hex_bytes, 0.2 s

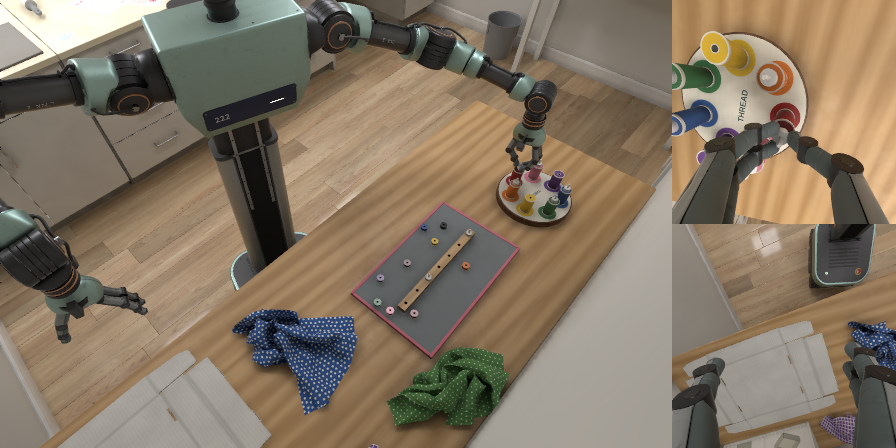R -492 785 365, 0 100 0, 89 0 46, 126, tips 0 -75 146, 12 74 147, -12 74 147. L 538 953 947, 6 100 -5, -78 8 63, 6, tips 0 11 146, 12 -13 146, -12 -12 146. Base. Camera 1056, -3 80 61, 100 3 0

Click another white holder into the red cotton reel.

8027FC8018008008000008008008008008008008008008007FD80E877800800800FFF80074377680089D7B180089E7A7800800800
